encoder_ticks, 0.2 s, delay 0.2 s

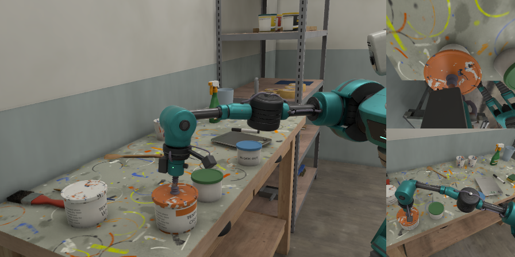R joints 120 7 -97 15 -83 86 -135, 650 -131 84, 11 1 -99, -61 -79 -8, 0. Torso joints 404. Camera 838 602 468, -30 -91 -28, -95 32 -3
3411,2130,944,2216,1109,3030,514,0,404

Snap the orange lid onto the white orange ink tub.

3379,2114,942,2184,1107,3004,497,0,403
